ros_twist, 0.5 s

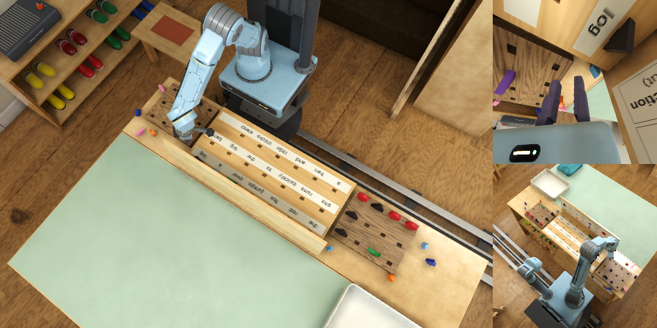R 524 9 61, 6 -10 -99, 75 66 -2, 22. Base. Camera 868 611 1342, -28 -26 -93, -56 83 -6

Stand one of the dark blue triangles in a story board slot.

twist: {linear: {x: -0.005, y: -0.259, z: -0.003}, angular: {x: 0.06, y: 0.12, z: 0.82}}
gripper: {position: 0.022}
cmd_vel: {linear: {x: 0.000, y: 0.000}, angular: {z: 0.000}}
